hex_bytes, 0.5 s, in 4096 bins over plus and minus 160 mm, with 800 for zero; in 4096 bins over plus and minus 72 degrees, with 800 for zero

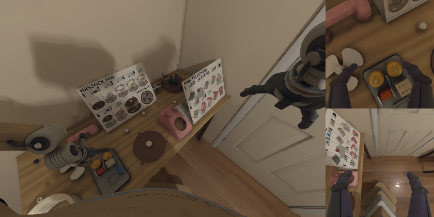R 297 240 205, 40 85 34, 64 0 -77, 126, tips 0 -74 146, 0 74 147. L -340 598 204, -9 93 35, 96 -1 27, 108, tips 0 62 146, 0 -62 147. Base. Camera 1461, 0 77 64, 100 0 0

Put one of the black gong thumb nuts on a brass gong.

8027FD8038008008000008008008008008008009503907F697376E3A763780077E8008008F1800800800800
